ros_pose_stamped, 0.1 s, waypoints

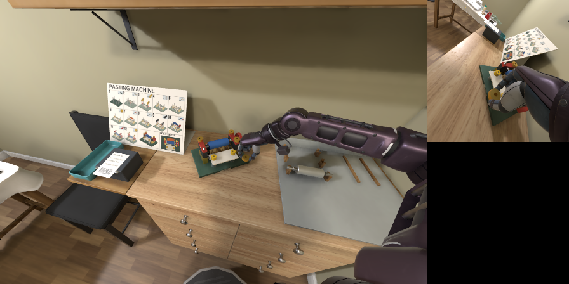R 451 -187 135, -2 4 -100, 56 83 3, 11, tips 12 23 104, 12 55 105, 5 38 53, -8 36 47, -18 35 43. Base. Camera 132 -17 526, 72 -12 -68, -16 -99 0
pose: {position: {x: 0.4505, y: -0.1869, z: 0.1348}, orientation: {x: -0.290, y: -0.957, z: -0.017, w: 0.013}}
gripper: {position: 0.0109}
thumb: {thumb_x: 0.0124, thumb_y: 0.0230, thumb_z: 0.1042}
index: {index_x: 0.0125, index_y: 0.0552, index_z: 0.1050}
middle: {middle_x: 0.0054, middle_y: 0.0378, middle_z: 0.0529}
ring: {ring_x: -0.0082, ring_y: 0.0364, ring_z: 0.0471}
little: {little_x: -0.0184, little_y: 0.0348, little_z: 0.0431}
base: {forward: 0.0000, left: 0.0000, turn_left: 0.000}

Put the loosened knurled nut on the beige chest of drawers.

pose: {position: {x: 0.4411, y: -0.1998, z: 0.0694}, orientation: {x: -0.320, y: -0.947, z: -0.018, w: 0.016}}
gripper: {position: 0.0000}
thumb: {thumb_x: 0.0139, thumb_y: 0.0335, thumb_z: 0.1012}
index: {index_x: 0.0145, index_y: 0.0447, index_z: 0.1020}
ring: {ring_x: -0.0082, ring_y: 0.0366, ring_z: 0.0470}
little: {little_x: -0.0178, little_y: 0.0340, little_z: 0.0437}
base: {forward: -0.0002, left: 0.0001, turn_left: 0.000}
